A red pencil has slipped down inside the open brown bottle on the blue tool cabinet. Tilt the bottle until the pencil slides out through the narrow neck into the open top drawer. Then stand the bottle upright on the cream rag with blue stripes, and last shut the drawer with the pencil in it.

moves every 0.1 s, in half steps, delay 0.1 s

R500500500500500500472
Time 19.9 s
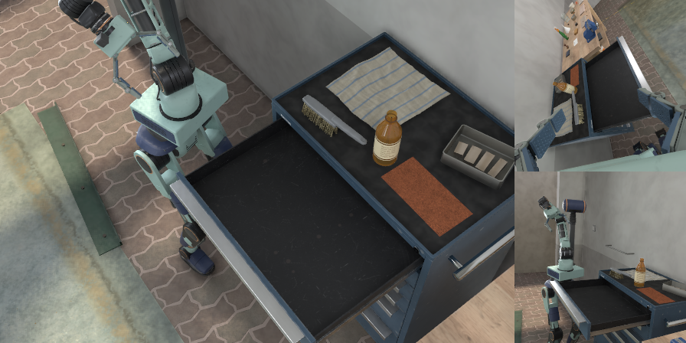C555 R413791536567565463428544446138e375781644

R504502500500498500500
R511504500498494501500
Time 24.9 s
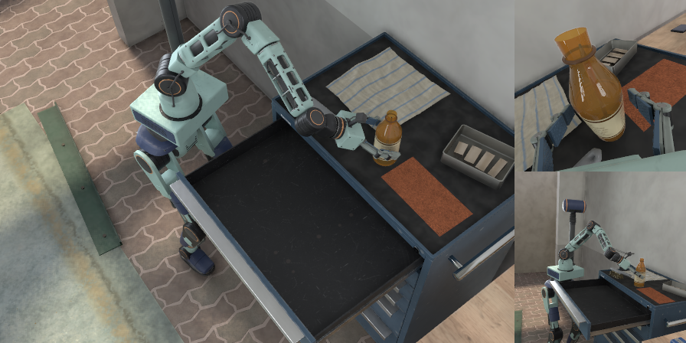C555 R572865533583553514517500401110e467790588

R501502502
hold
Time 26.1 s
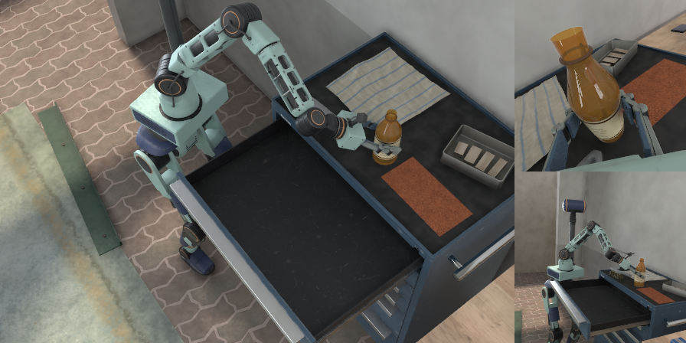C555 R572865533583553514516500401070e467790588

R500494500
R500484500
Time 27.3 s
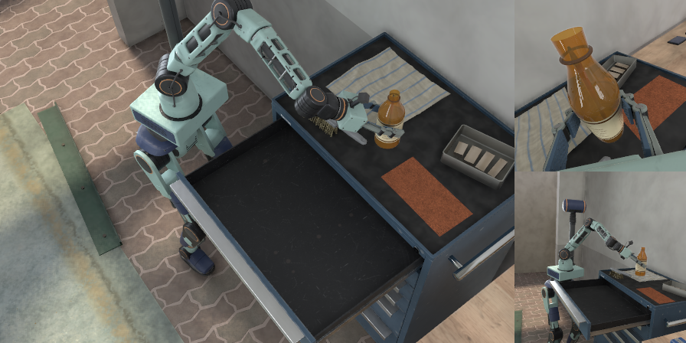C555 R572845533583553514516500401070e461784591

hold
hold
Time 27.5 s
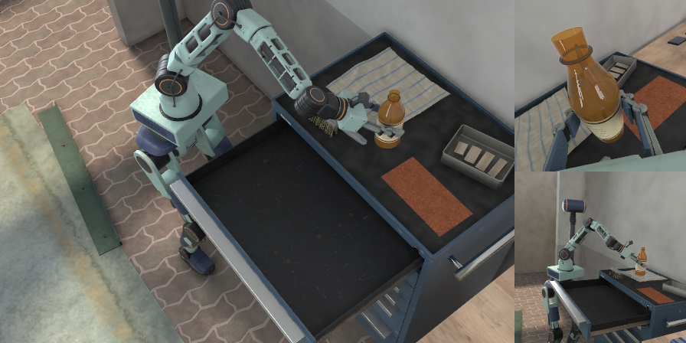C555 R572844533584553514516500401070e461784591

R497500497497498499500
R492498493490498498500
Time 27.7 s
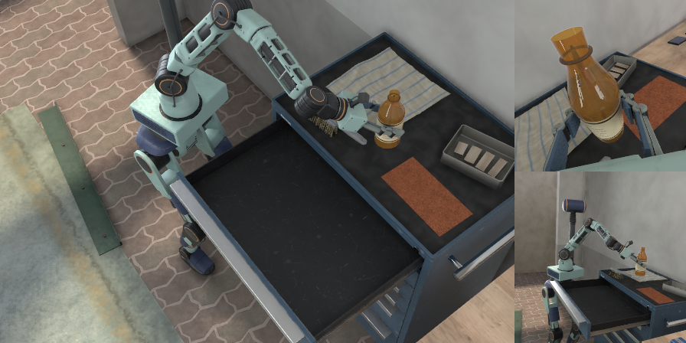C555 R572845533584553514517500401070e461784591

R483498486483496497500
R476498480476494495500
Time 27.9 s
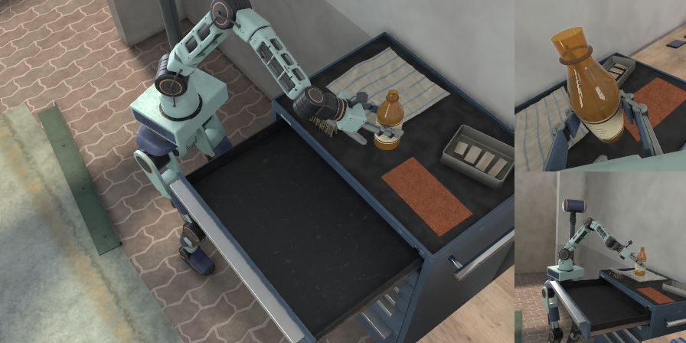C555 R571844532584553512518495402070e461784591

R471498474470492496500
R465502472465492496500
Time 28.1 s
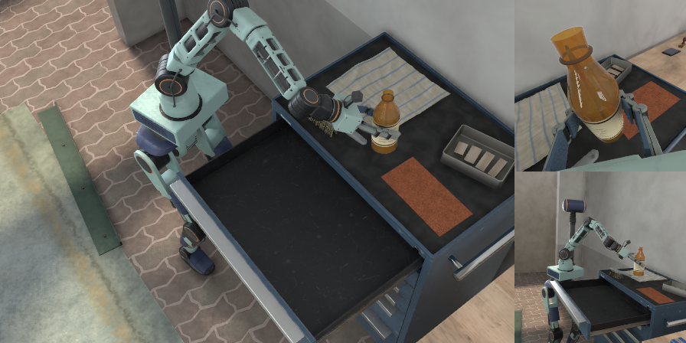C555 R568844529585552509520484403070e459782591

R463506471463492497500e484488509
R463512471463492497500
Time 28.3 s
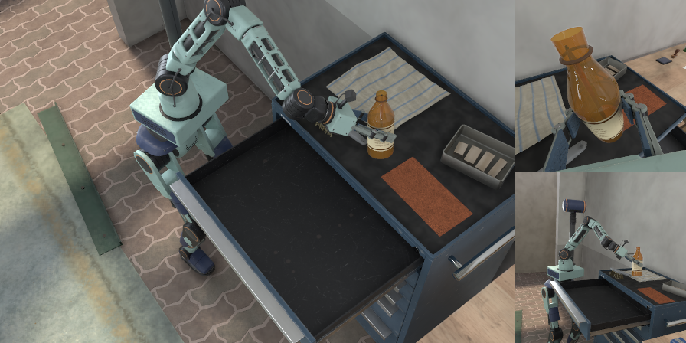C555 R565844527585552506522474406070e457781591

R461516467463492497500
R460518465464492498500
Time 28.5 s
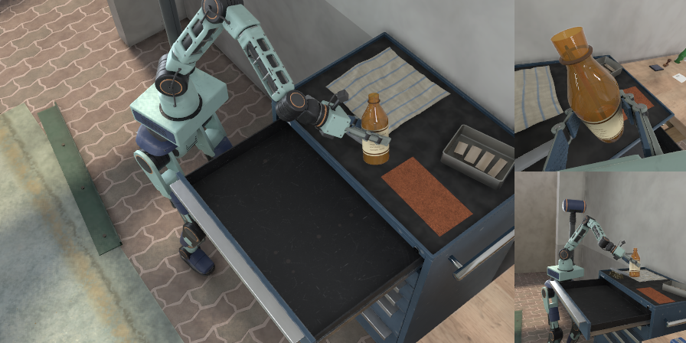C555 R559846523586551500525458413070e455780592

R459522463463492501500
R458528464461492502500
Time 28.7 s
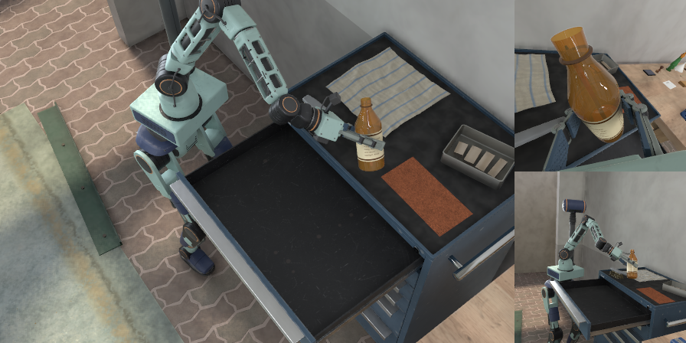C555 R555848519586551496528446420070e454779592

R458530464461492502500e500500500
R457532462461492502500e506504499
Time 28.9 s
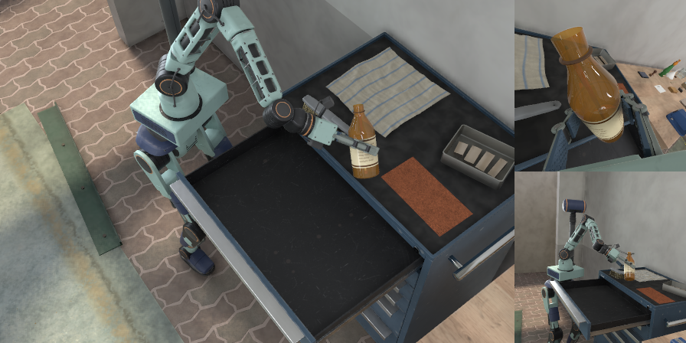C555 R550851515586550491531436430070e453778591

R458536464462492504500
R455536463463494506500
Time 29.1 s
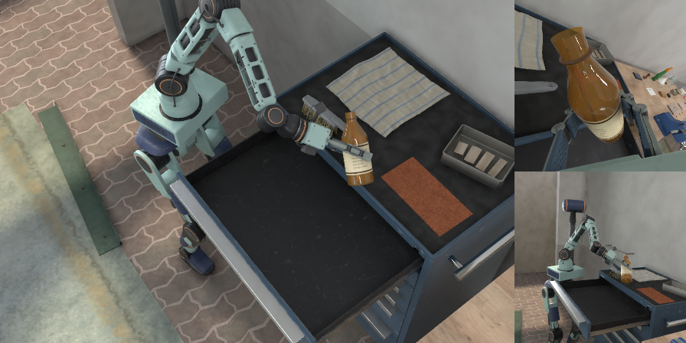C555 R545855511586550487533426441070e453779591

R455538463463494506500
R457542462463492506500
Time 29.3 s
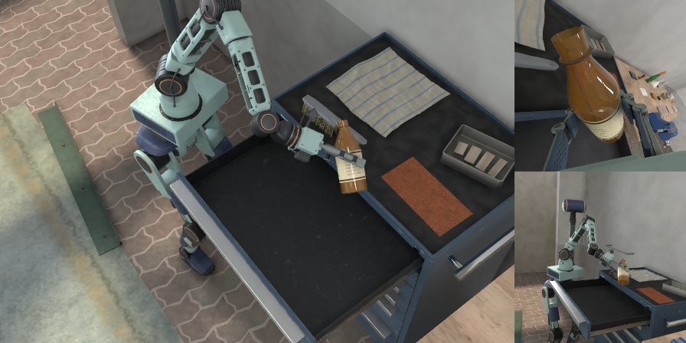C555 R540859507585549482536420453070e454779591

R457542462464492507500
R457542462463494510500e530522493
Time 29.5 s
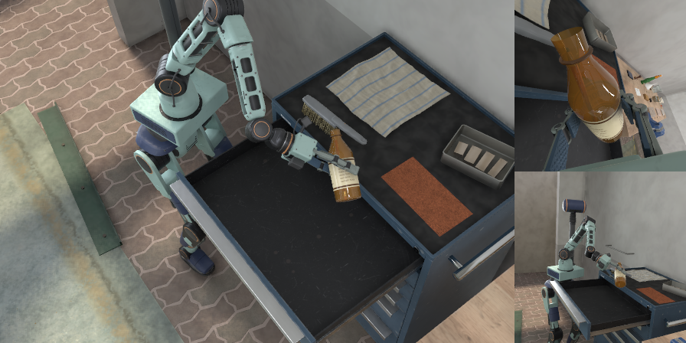C555 R535863502585548478539415466070e456780589

R458544464463494510500e534528493
R458548464463494510500e536530488
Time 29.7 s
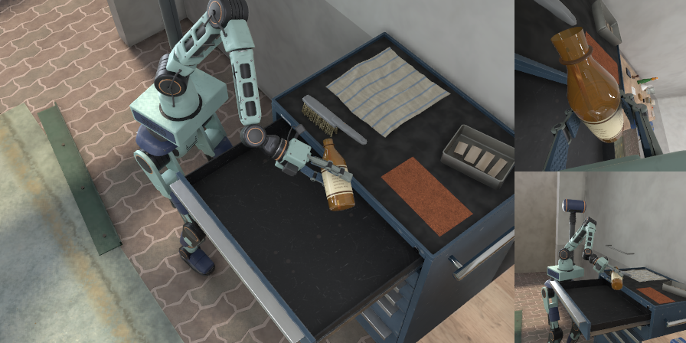C555 R532867500584548474542413475070e459783588

R455546463466494511500e535532486
R455544463464496512500
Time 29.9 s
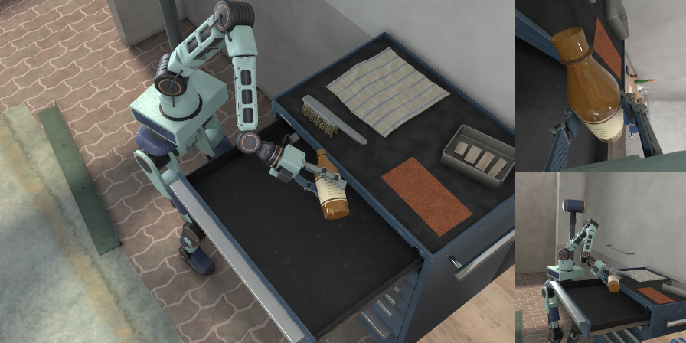C555 R526873495583547469547412492070e463786587

R462542469468496512500
R469536475473496512500
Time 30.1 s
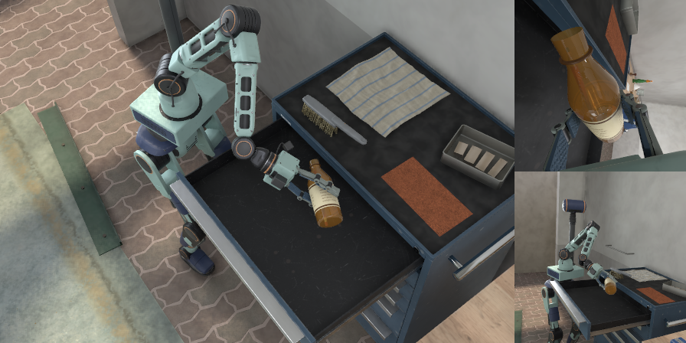C555 R521878491581546464551414505070e467790585

R478524481482498508500
R486514489489498505500
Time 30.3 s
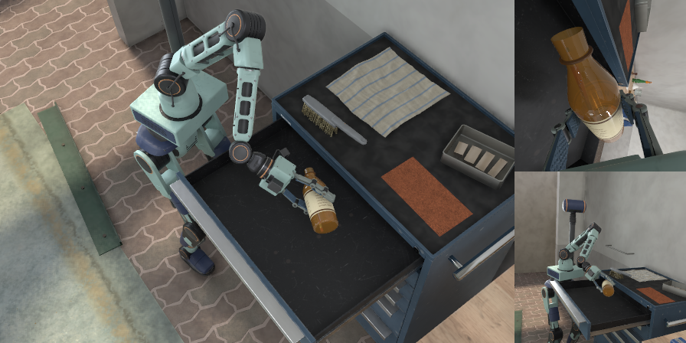C555 R518881488580546461555417513070e470793584

R493508494
R497502499498500501500
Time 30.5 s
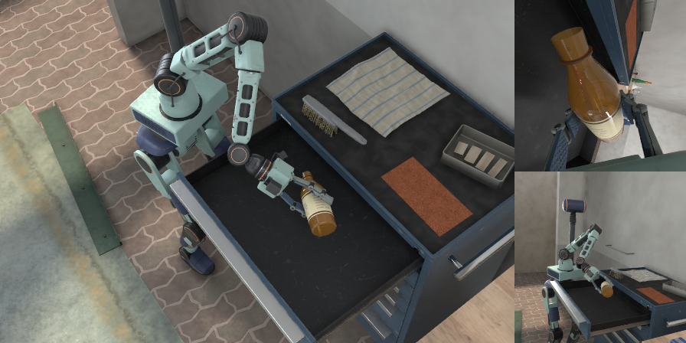C555 R517882487579546460556419516070e471795583

hold
hold
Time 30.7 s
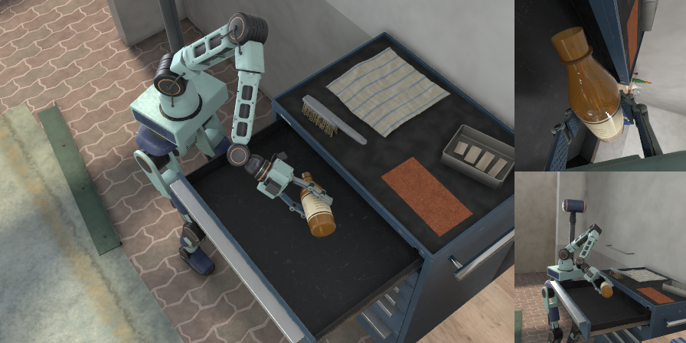C555 R516883487579546460556419517070e471795583

R503500501497498499500
R504500500494496501500
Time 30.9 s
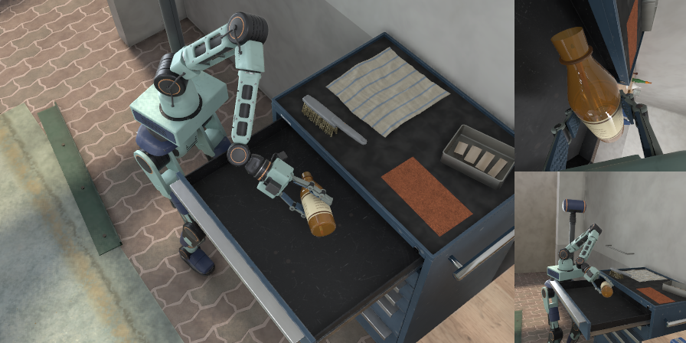C555 R516882487579546460556419517070e471795583

R508498503486494502500
R511496506479490503500
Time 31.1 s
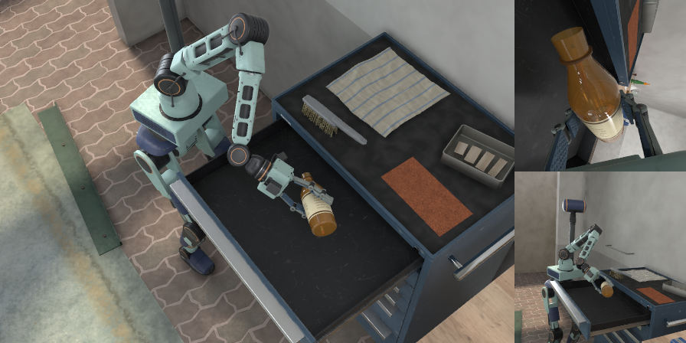C555 R517882487580545460556420521070e472796583

R512498508474488505500
R513498510471488504500
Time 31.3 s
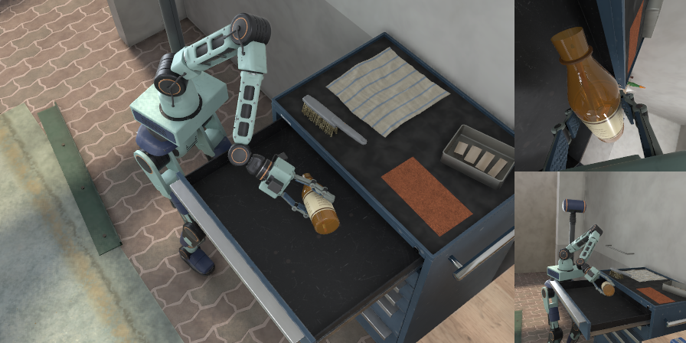C555 R518882488581543460556422528070e473797584

R512496512471488504500
R512496512471488504500
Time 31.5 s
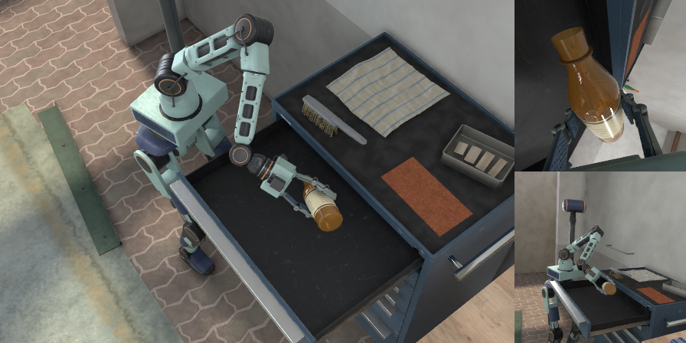C555 R520882489582540459556426539070e475799586

R510494513471490504500e521522521
R511492515474492505500e519522527
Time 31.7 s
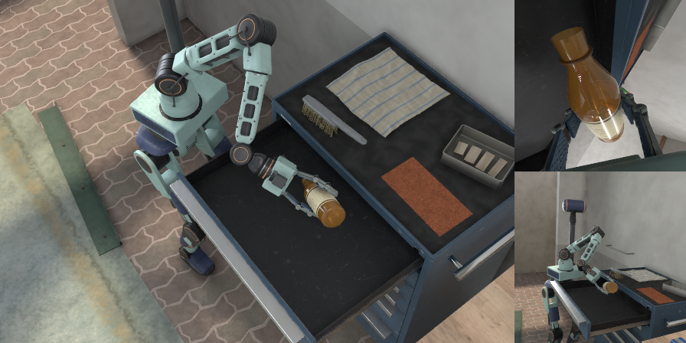C555 R521881491583536459555434552070e477801587

R512490517474490505500
R509490516473492503500
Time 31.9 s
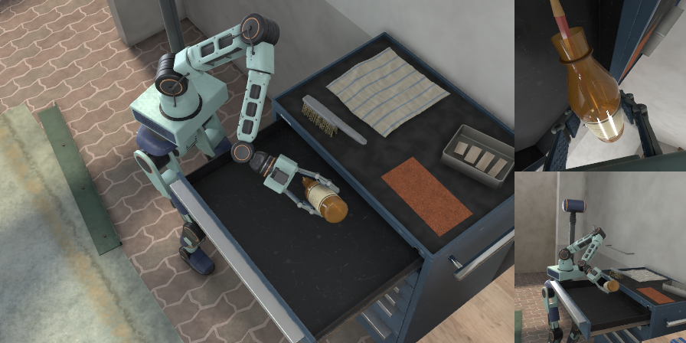C555 R523880492584534458554441560070e479804590

R507492516473492503500
R507494516476492504500
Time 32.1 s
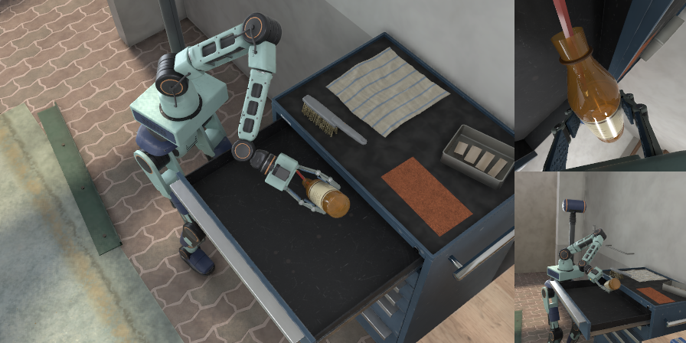C555 R523879494585531457553448567070e481806593

R506496513482494504500
R503496507487496501500
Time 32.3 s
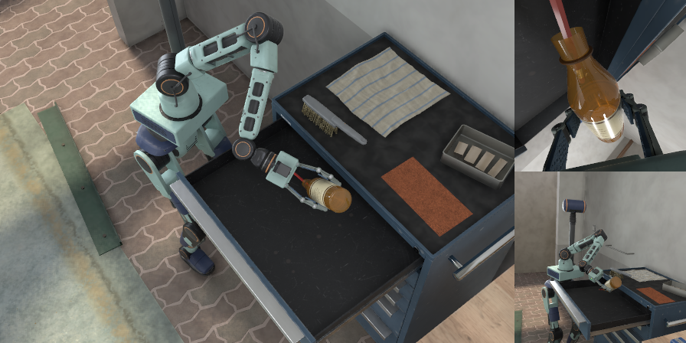C555 R524878496586529457552456573070e482807595

R503492503494498501500
R505484498
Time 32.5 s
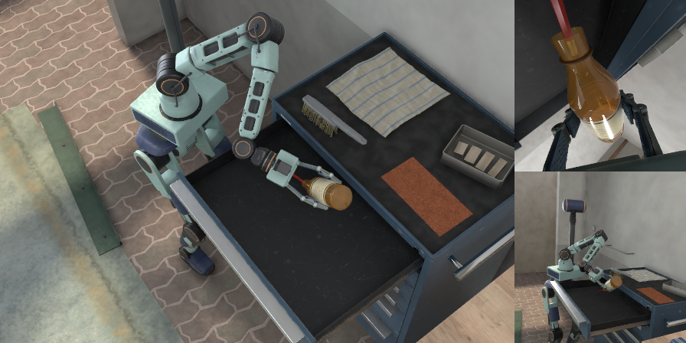C555 R525878497586528457551458575070e483808596

R507474492
R508466488
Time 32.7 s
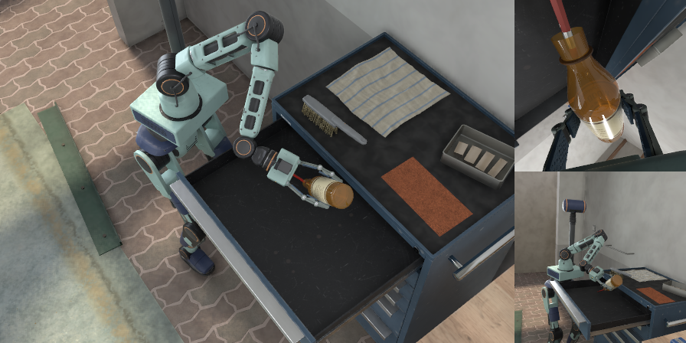C555 R525876496586527457551459576070e483808597

R508466488
R508470490
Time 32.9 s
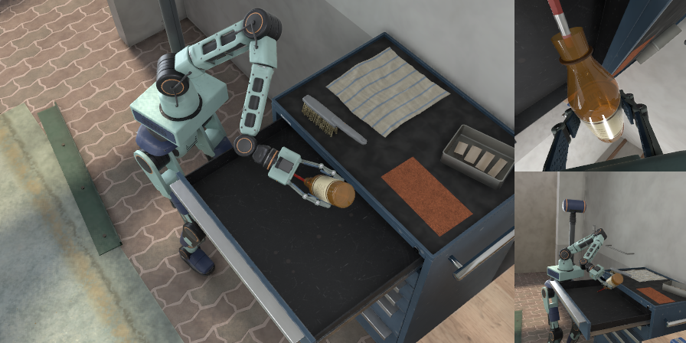C555 R526872495586527457551459576070e481805597

R507476492
R505486496
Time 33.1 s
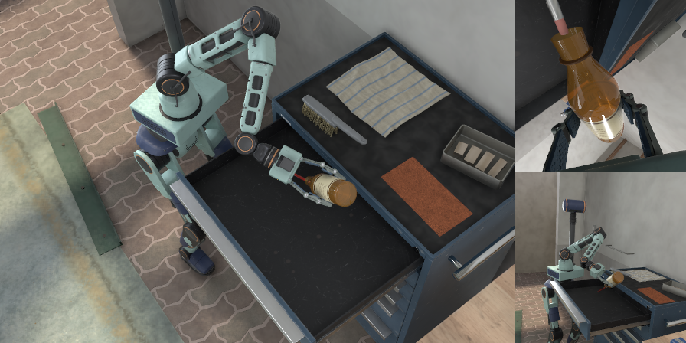C555 R527869494586527457551459576070e480804597

R502494499
R500498500
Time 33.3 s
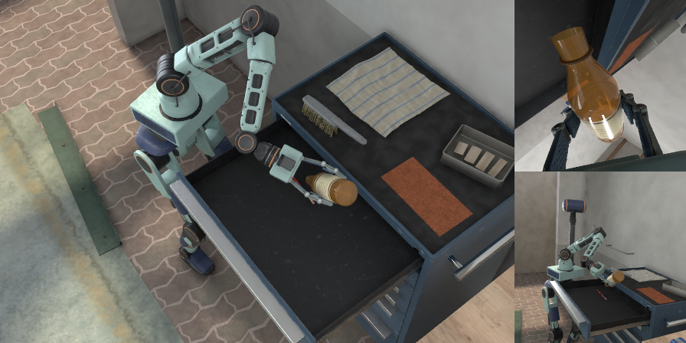C555 R528868493586527457551459576070e479803597

hold
hold
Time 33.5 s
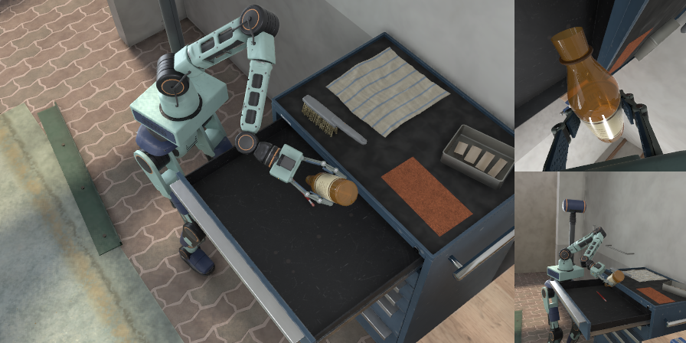C555 R528867493586527457551459576070e479803597

R502496504502500499500
R503490507508500499500
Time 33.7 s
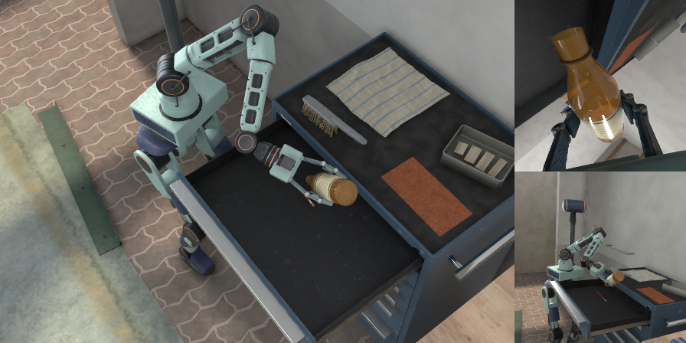C555 R527867493586527457551459576070e479803597

R507480515517500494500
R511470519525500491500
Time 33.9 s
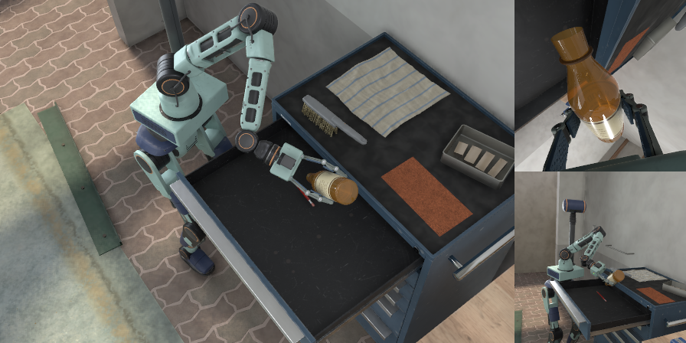C555 R528866494586528458551455574070e478801598

R514464527531500491500e464456512
R515462533535500491500
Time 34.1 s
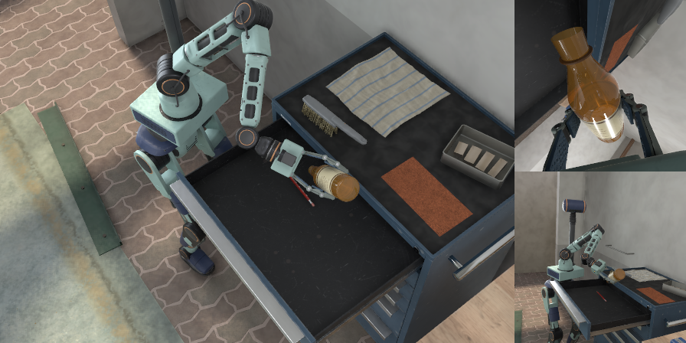C555 R529862497587529461549446568070e475797598

R517464538537502490500
R521466543535502491500
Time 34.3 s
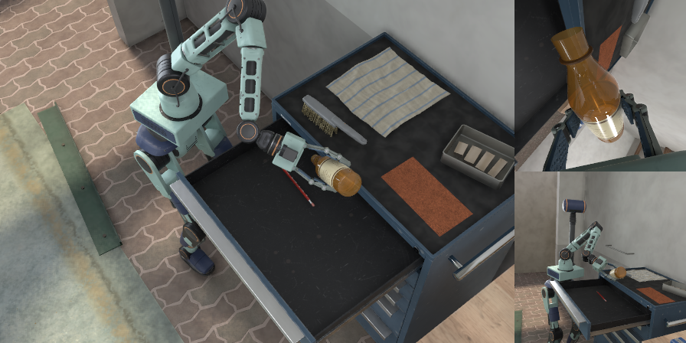C555 R531858501588531464547435560070e470792600

R527470549536502493500
R526472552538502492500
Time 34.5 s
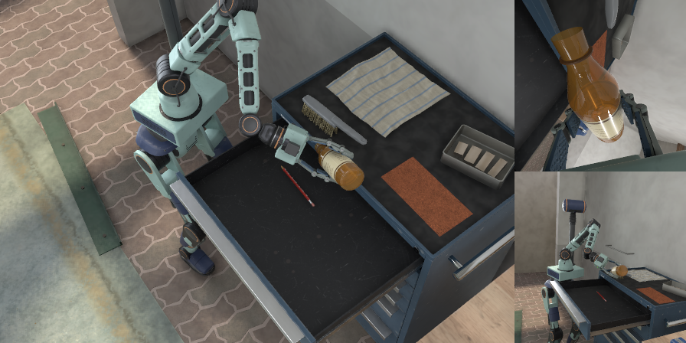C555 R534855506589532467545426550070e465786602

R527476556536502493500
R531478559536502493500
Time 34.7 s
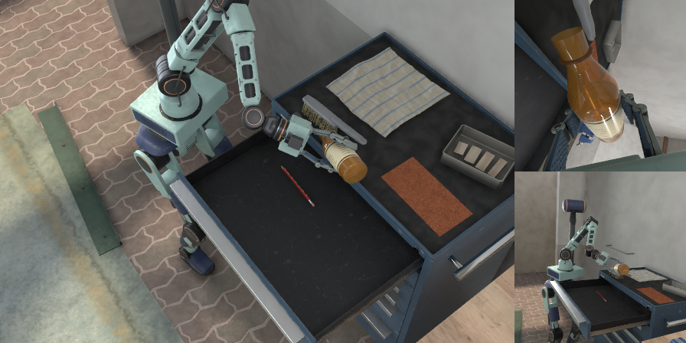C555 R537852511590534471543418538070e459782603

R532482562537502494500e459474516
R531486565537502494500
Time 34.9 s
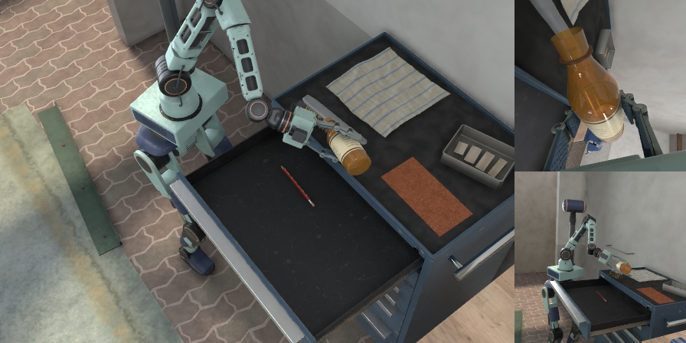C555 R540850518590535475541413525070e454778605

R533488569537504494500
R533490569538504496500
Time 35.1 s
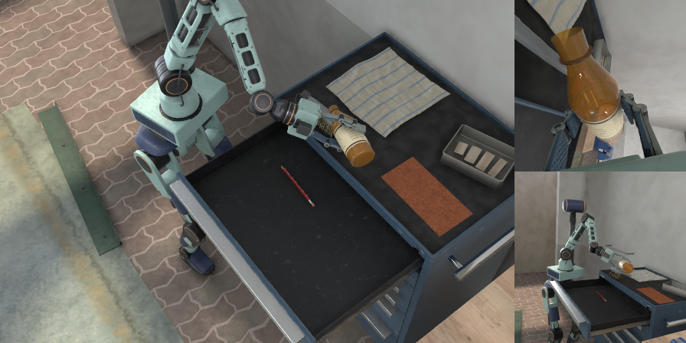C555 R544848525591537479540409512070e449776607

R536492571537504499500
R537494573537504499500
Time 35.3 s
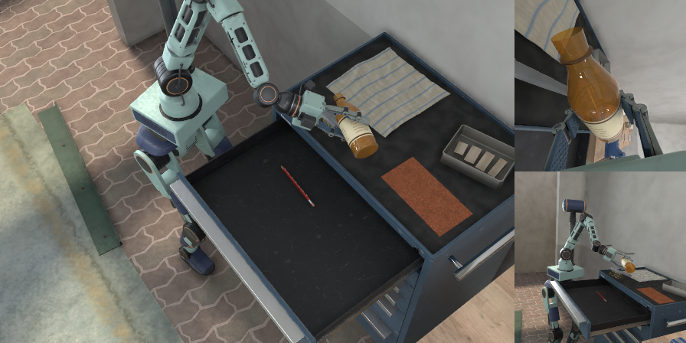C555 R548847533591538482539408498070e445773607

R537496578539506498500
R536498576539506498500
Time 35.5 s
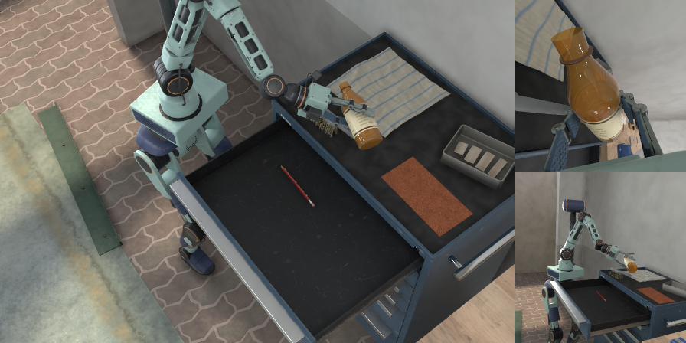C555 R552847541591540486538409484070e441772608

R538502575538506501500e493498510
R537504573536506502500
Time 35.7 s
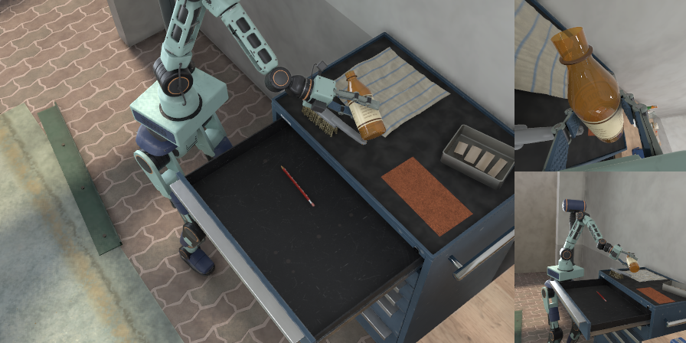C555 R556847549591541489536412470070e439771608

R537506573536506502500
R536506576538506501500
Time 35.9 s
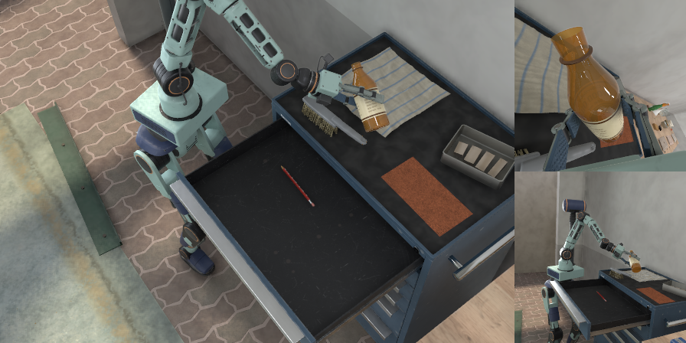C555 R560847557590543492536417457070e439771610

R535508574538506503500
R534510570537508503500
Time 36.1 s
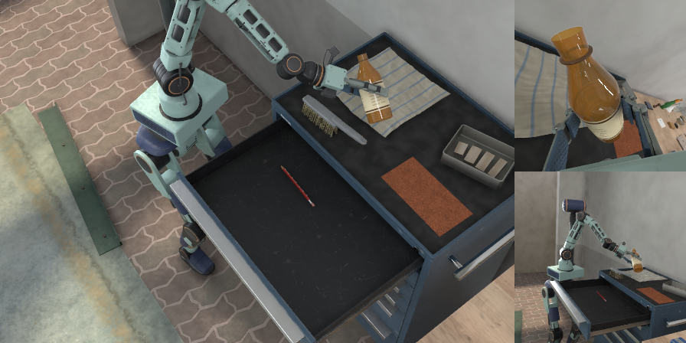C555 R564848566590544496535424445070e439771610

R535512568537508505500
R534512566537508505500
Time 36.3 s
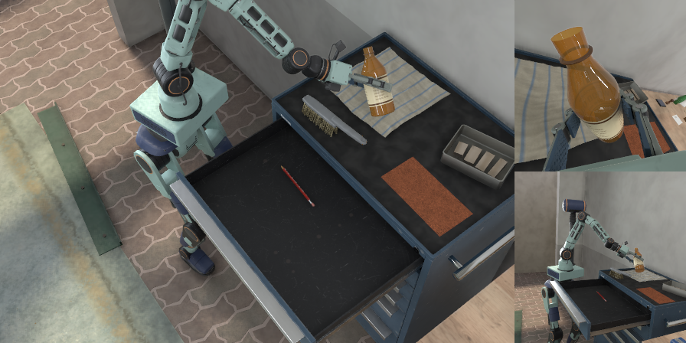C555 R568850574589546500534433434070e440772611

R530512561536508506500
R530514561536508506500
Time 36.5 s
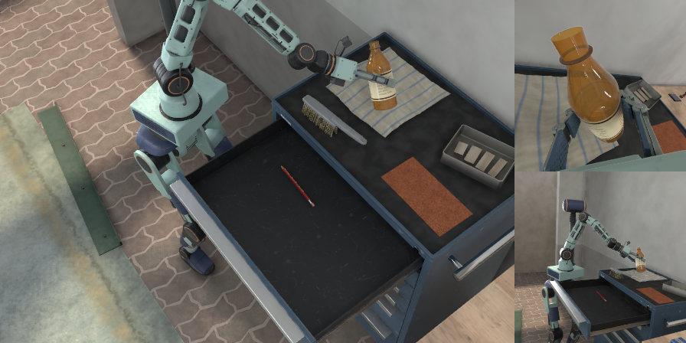C555 R572851580588547503533444424070e442772611

R528516558536510508500
R525516550536510508500e521512508
